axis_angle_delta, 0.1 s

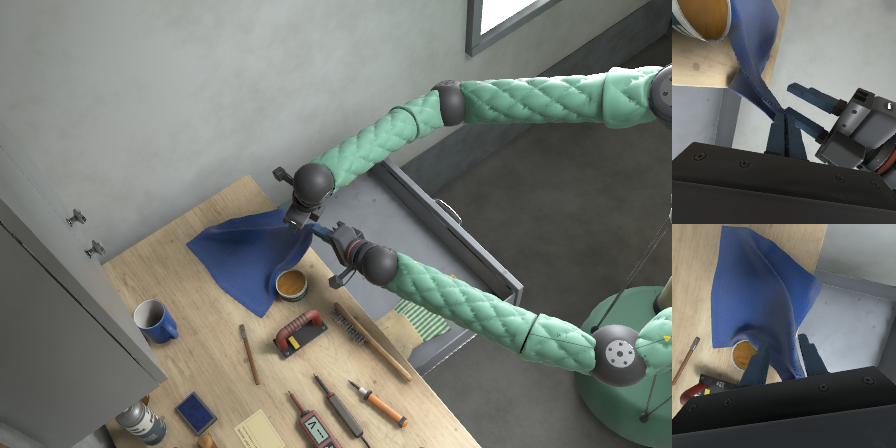R 856 -666 1055, 17 -34 -93, -89 -46 0, 40. L 833 -608 1056, 20 -95 -24, 5 -24 97, 2. Camera 1169 211 2376, -24 -51 -83, -81 58 -12

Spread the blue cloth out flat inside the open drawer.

right position: 0.0 -1.4 1.1; rotation: 0.06 -0.18 0.98 1.0; gripper: 4.4
left position: 0.0 0.0 0.0; gripper: 0.0
